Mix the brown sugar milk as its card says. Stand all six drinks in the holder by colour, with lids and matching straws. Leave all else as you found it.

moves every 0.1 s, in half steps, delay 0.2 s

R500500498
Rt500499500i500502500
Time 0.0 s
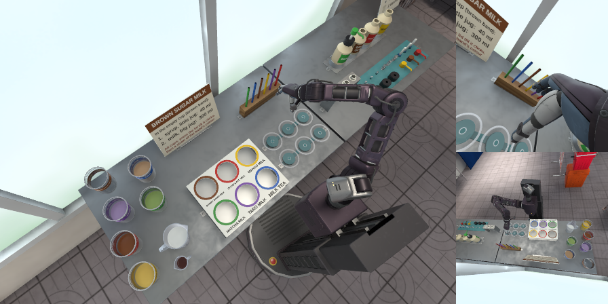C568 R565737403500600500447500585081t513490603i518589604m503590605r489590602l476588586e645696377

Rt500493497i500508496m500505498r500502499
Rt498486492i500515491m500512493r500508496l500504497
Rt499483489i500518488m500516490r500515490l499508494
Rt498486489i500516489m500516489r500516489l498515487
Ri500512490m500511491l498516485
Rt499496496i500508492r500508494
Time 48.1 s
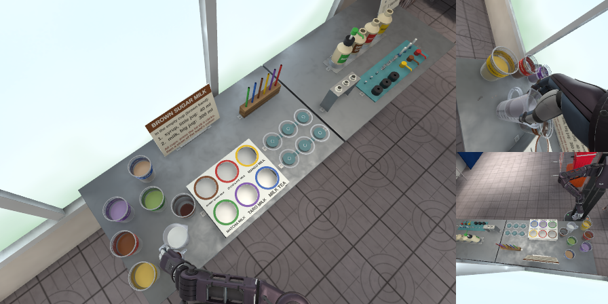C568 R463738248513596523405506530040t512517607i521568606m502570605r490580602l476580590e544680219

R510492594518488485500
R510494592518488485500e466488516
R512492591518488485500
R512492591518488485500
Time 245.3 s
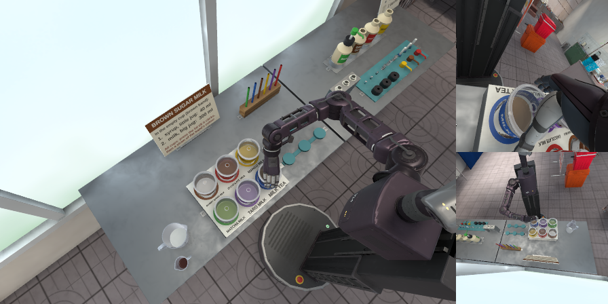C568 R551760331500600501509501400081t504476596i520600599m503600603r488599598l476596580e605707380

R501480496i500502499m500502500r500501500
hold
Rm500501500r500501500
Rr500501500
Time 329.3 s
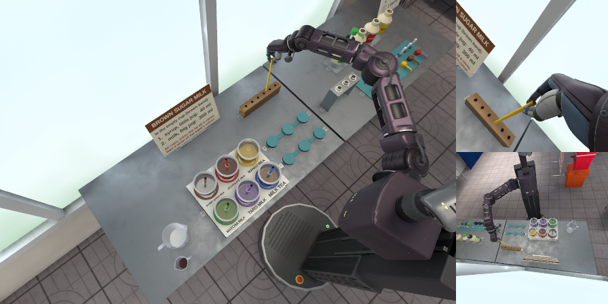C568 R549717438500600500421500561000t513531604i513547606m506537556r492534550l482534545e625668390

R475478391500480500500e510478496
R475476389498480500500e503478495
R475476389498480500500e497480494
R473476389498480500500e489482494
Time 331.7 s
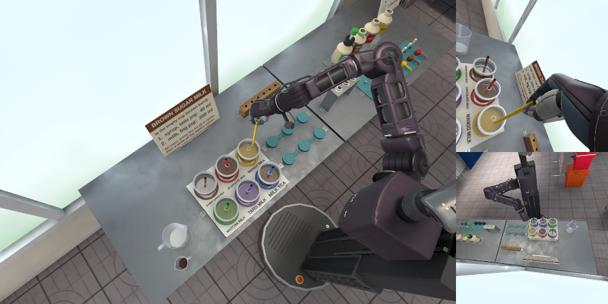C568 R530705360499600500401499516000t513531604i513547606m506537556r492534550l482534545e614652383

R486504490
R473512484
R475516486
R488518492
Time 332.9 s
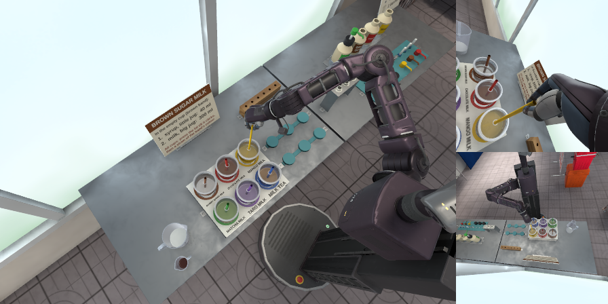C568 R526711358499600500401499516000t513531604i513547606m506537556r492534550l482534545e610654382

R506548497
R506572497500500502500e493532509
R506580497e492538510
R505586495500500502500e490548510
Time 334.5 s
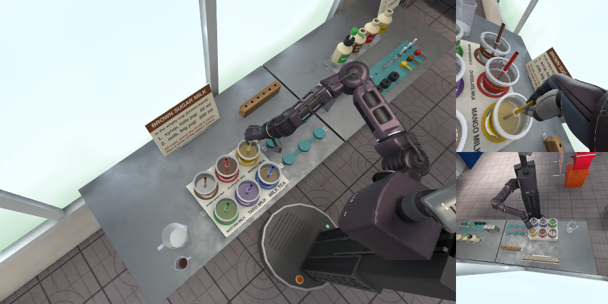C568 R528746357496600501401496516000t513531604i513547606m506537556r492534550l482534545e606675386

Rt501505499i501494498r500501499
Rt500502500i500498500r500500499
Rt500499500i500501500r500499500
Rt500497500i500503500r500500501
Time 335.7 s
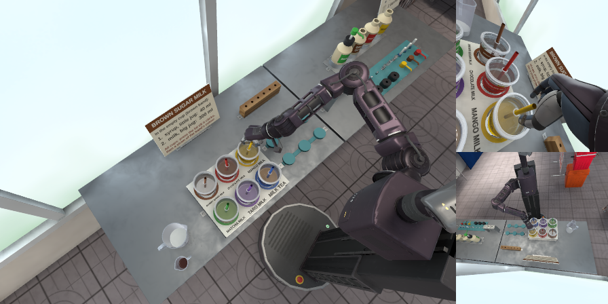C568 R528746357496600501401496516026t513513604i513566605m506537560r492533553l482533548e606676386

R500494498r500500501
R500472498
R500446498
R502424498e514444498
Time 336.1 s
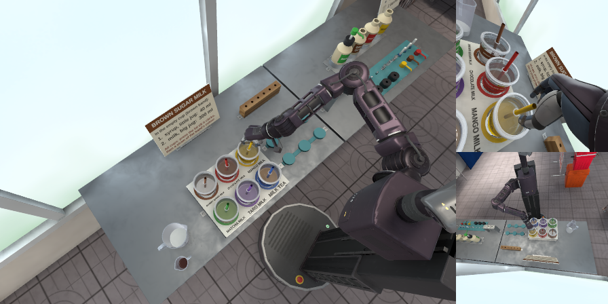C568 R528746357496600501401496516025t513513604i513566605m505536562r492533555l482533550e606675386

R502414498
R501408496
R499416496
R499444496
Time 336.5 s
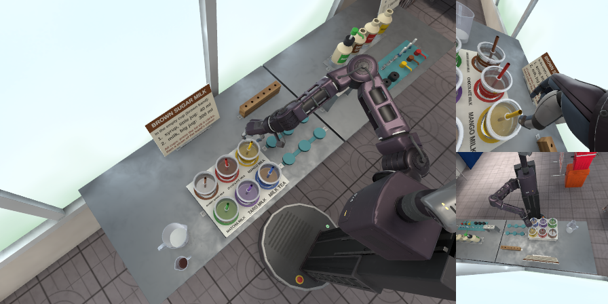C568 R528732358496600501401496516025t513513604i513566605m505536562r492533555l482533550e608666385

hold
R500496498
hold
hold
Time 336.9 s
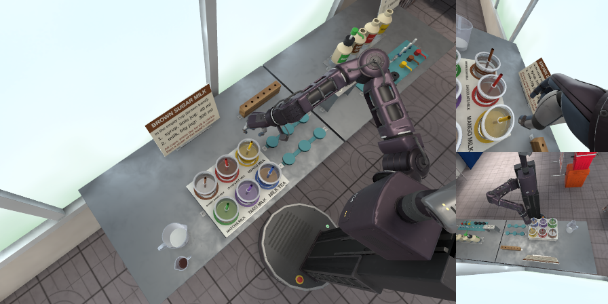C568 R528721357496600501401496516025t513513604i513566605m505536562r492533555l482533550e610660384

hold
hold
hold
hold
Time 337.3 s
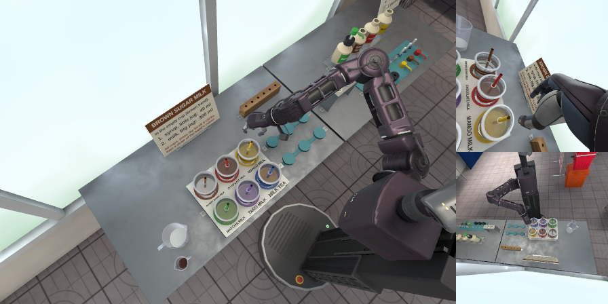C568 R528721358496600501401496516025t513513604i513566605m505536562r492533555l482533550e610660384

hold
hold
hold
hold
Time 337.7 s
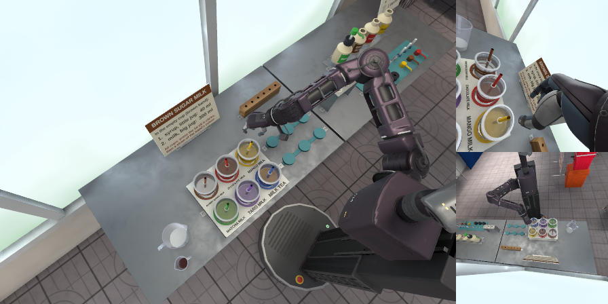C568 R528721358496600500401496516025t513513604i513566605m505536562r492533555l482533550e610660384

hold
hold
hold
hold
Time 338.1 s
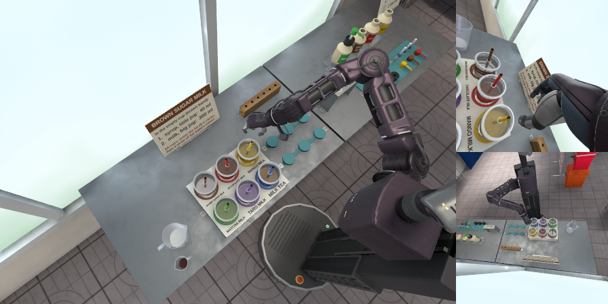C568 R528721357496600500401496516025t513513604i513566605m505536562r492533555l482533550e610660384

hold
hold
hold
hold
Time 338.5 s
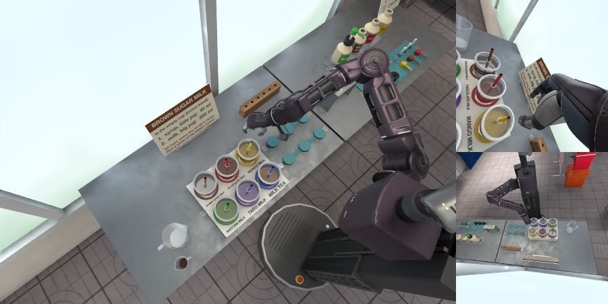C568 R528721357496600500401496516025t513513604i513566605m505536562r492533555l482533550e610660384

done
